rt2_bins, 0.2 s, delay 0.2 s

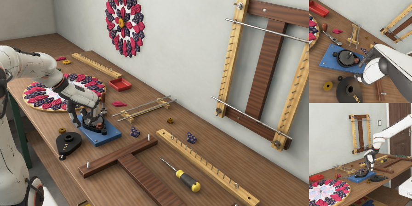R 400 269 880, -2 0 -100, 94 -33 -2, 12, tips 22 42 177, 22 89 178, 9 62 105, -14 57 94, -30 55 84. Base. Camera -7 -596 1524, 58 64 -50, 76 -64 5

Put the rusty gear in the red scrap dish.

0 139 128 127 129 128 143 255 129 143 123 130 111 123 129 128 123 129 129 124 128 129 124 128 128 128
